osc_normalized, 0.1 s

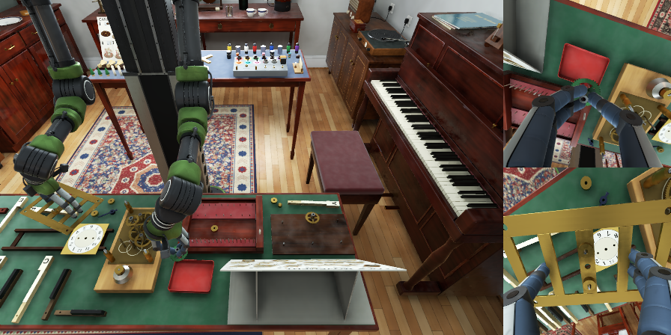R 446 -230 949, 0 0 -100, 40 92 0, 109, tips 0 -63 146, 12 63 147, -12 63 147. L 613 182 960, -1 5 -100, 19 -98 -5, 0, tips 0 9 146, 12 -9 146, -12 -9 147. Base. Camera 980 401 1655, -71 0 -71, 1 100 -1

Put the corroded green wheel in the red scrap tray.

[0.000, 0.000, 0.000, 0.000, 0.000, 0.000, -0.49, 0.000, 0.000, 0.000, 0.000, 0.000, 0.000, 0.000, 0.000, 0.000, 0.009, 0.027, -0.101, 0.001, -0.001, 0.039, 1.00, 0.000, 0.000, 0.000, 0.000, 0.000, 0.000, 0.000, 0.000, 0.000, 0.000, 0.000, 0.000]
